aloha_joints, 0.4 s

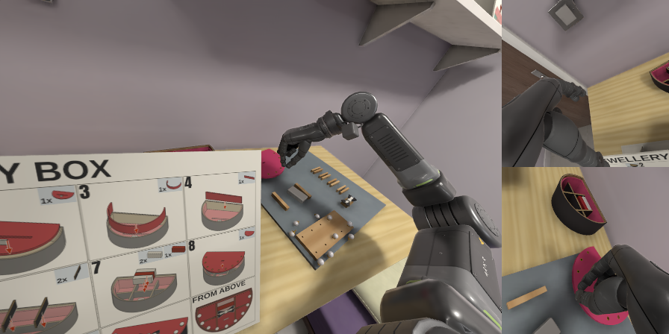R joints 115 91 -70 103 109 -82 -19, 460 -438 119, 0 0 -100, 83 56 0, 0, tips 15 41 124, 17 54 126, 6 44 74, -10 40 66, -21 39 60. L joints 151 17 -67 69 86 -115 52, 510 84 405, 0 0 -100, -100 0 0, 96, tips 15 12 123, 23 -106 124, 6 -106 125, -10 -40 66, -21 -39 60. Torso joints 95. Base. Head -38 22. Camera 230 -60 388, 57 -57 -59, -59 -78 20
[2.627, 0.305, -1.167, 1.203, 1.495, -2.003, 0.900, 1.00, 0.015, 0.012, 0.123, 0.023, -0.106, 0.124, 0.006, -0.106, 0.125, -0.010, -0.040, 0.066, -0.021, -0.039, 0.060, 2.014, 1.581, -1.214, 1.791, 1.897, -1.428, -0.325, 0.00, 0.015, 0.041, 0.124, 0.017, 0.054, 0.126, 0.006, 0.044, 0.074, -0.010, 0.040, 0.066, -0.021, 0.039, 0.060, 0.095, 0.000, 0.000, 0.000, -0.670, 0.387]

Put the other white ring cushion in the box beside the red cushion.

[2.627, 0.305, -1.167, 1.203, 1.495, -2.003, 0.900, 1.00, 0.015, 0.012, 0.123, 0.023, -0.106, 0.124, 0.005, -0.106, 0.125, -0.010, -0.040, 0.066, -0.021, -0.039, 0.060, 2.013, 1.619, -1.209, 1.852, 1.846, -1.400, -0.292, 0.21, 0.015, 0.020, 0.124, 0.015, 0.073, 0.126, 0.006, 0.044, 0.075, -0.010, 0.041, 0.066, -0.021, 0.039, 0.060, 0.095, 0.000, 0.000, 0.000, -0.670, 0.387]
